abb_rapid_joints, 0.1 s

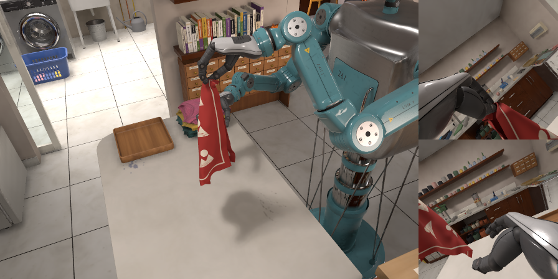R joints 17 22 -15 109 36 -41 68, 552 -121 272, 36 86 -36, 93 -38 2, 62, tips 15 8 125, 22 85 125, 4 85 125. L joints 74 8 -31 96 16 -85 31, 620 62 541, 55 -15 -82, -81 13 -57, 0, tips 15 -41 124, 16 -56 125, 3 -53 124. Torso joints 403. Base. Camera 833 735 899, -23 -76 -61, -94 34 -7
T_ROB_R: MoveAbsJ [17.0,21.7,-15.3,108.8,35.6,-40.6,67.6], vmax, fine, tool0;
T_ROB_R: g_MoveTo 62.0;
T_ROB_R: Set_thumb [14.5,8.1,124.6];
T_ROB_R: Set_index [21.6,85.0,125.2];
T_ROB_R: Set_middle [4.0,85.2,125.5];
T_ROB_L: MoveAbsJ [73.7,7.6,-31.4,96.3,15.8,-85.3,30.9], vmax, fine, tool0;
T_ROB_L: g_MoveTo 0.0;
T_ROB_L: Set_thumb [14.5,-41.1,123.6];
T_ROB_L: Set_index [16.4,-56.4,124.7];
T_ROB_L: Set_middle [3.2,-52.9,123.6];
Set_torso [402.6];
Set_base [0.0,0.0,0.0];

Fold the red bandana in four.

T_ROB_R: MoveAbsJ [11.9,11.1,-12.9,113.2,20.4,-40.7,74.0], vmax, fine, tool0;
T_ROB_R: g_MoveTo 62.3;
T_ROB_R: Set_thumb [14.6,7.9,124.6];
T_ROB_R: Set_index [21.5,85.2,125.2];
T_ROB_L: Set_thumb [19.1,-68.0,110.7];
T_ROB_L: Set_index [19.5,-38.7,117.2];
T_ROB_L: Set_middle [4.1,-46.3,120.4];
